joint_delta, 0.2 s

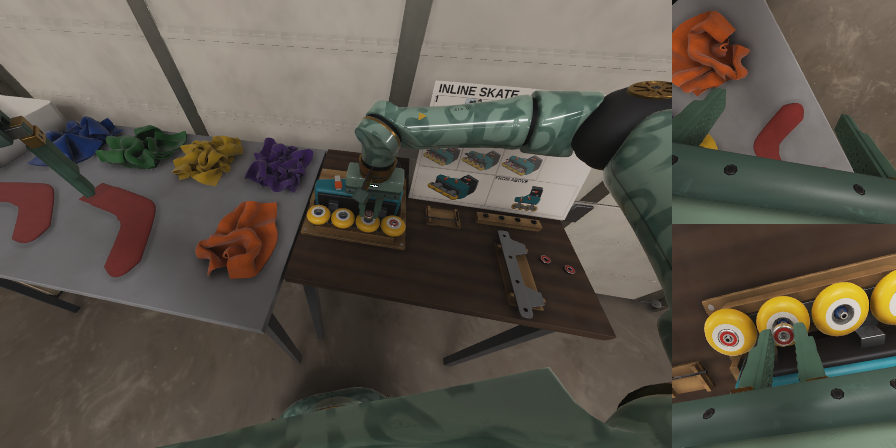R joints 100 33 -104 97 -119 91 -123, 505 -147 887, 0 0 -100, 34 94 0, 21. L joints 146 66 -116 118 155 -121 117, 398 320 1108, 0 0 -100, -45 89 0, 110. Torso joints 289. Base. Camera 159 -12 1316, 60 -10 -80, -16 -99 0

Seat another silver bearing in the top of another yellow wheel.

R495501498500497495503479 B500500500
